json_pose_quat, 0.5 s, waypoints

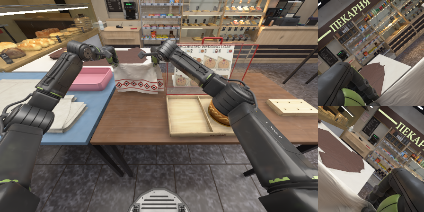R 736 31 218, 47 12 -87, 84 24 48, 0, tips 17 34 122, 21 47 125, 3 43 124, -12 47 122, -27 88 109. L 737 254 220, 48 -12 -87, -85 21 -49, 0, tips 16 -32 123, 21 -45 124, 4 -45 124, -12 -47 122, -28 -49 109. Base. Camera 106 2 480, 71 0 -70, 0 -100 0
{"right": {"position": [0.736, 0.031, 0.218], "rotation": [0.154, 0.586, 0.771, 0.197], "gripper": 0.000, "thumb": [0.017, 0.034, 0.122], "index": [0.021, 0.047, 0.125], "middle": [0.003, 0.043, 0.124], "ring": [-0.012, 0.047, 0.122], "little": [-0.027, 0.088, 0.109]}, "left": {"position": [0.737, 0.254, 0.220], "rotation": [0.155, -0.594, 0.763, -0.201], "gripper": 0.000, "thumb": [0.016, -0.032, 0.123], "index": [0.021, -0.045, 0.124], "middle": [0.004, -0.045, 0.124], "ring": [-0.012, -0.047, 0.122], "little": [-0.028, -0.049, 0.109]}, "base": [0.000, 0.000, 0.000]}

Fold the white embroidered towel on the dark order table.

{"right": {"position": [0.758, 0.030, 0.239], "rotation": [0.174, 0.580, 0.763, 0.225], "thumb": [0.019, 0.062, 0.109], "index": [0.018, 0.029, 0.115], "middle": [0.005, 0.037, 0.120], "ring": [-0.012, 0.048, 0.122], "little": [-0.028, 0.088, 0.110]}, "left": {"position": [0.757, 0.256, 0.241], "rotation": [0.177, -0.588, 0.756, -0.225], "thumb": [0.019, -0.063, 0.110], "index": [0.018, -0.029, 0.116], "middle": [0.005, -0.038, 0.120], "little": [-0.028, -0.050, 0.109]}}
